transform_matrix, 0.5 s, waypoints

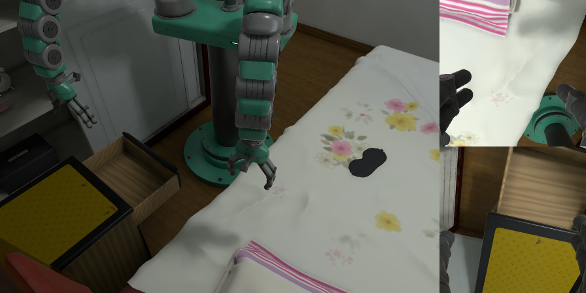R 693 -244 312, -1 1 -100, -2 100 1, 126, tips 0 -75 146, 12 74 147, -12 74 147. L 655 388 266, 1 0 -100, 3 -100 0, 94, tips 0 58 146, 12 -53 147, -12 -53 147. Camera 1240 606 1037, -61 -33 -72, -44 90 -4
right matrix: -1.000 -0.019 -0.007 0.693 -0.019 1.000 0.006 -0.244 0.007 0.006 -1.000 0.312; gripper: 0.126; thumb: 0.000 -0.075 0.146; index: 0.012 0.074 0.147; middle: -0.012 0.074 0.147
left matrix: 1.000 0.027 0.013 0.655 0.027 -1.000 -0.001 0.388 0.013 0.001 -1.000 0.266; gripper: 0.094; thumb: 0.000 0.058 0.146; index: 0.012 -0.053 0.147; middle: -0.012 -0.053 0.147

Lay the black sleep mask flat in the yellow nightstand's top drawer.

right matrix: -0.997 0.072 -0.005 0.732 0.072 0.997 0.000 -0.305 0.005 0.000 -1.000 0.313
left matrix: 0.998 -0.061 0.000 0.556 -0.061 -0.998 -0.003 0.466 0.001 0.003 -1.000 0.257; gripper: 0.060; thumb: 0.000 0.043 0.146; index: 0.012 -0.031 0.147; middle: -0.012 -0.031 0.147
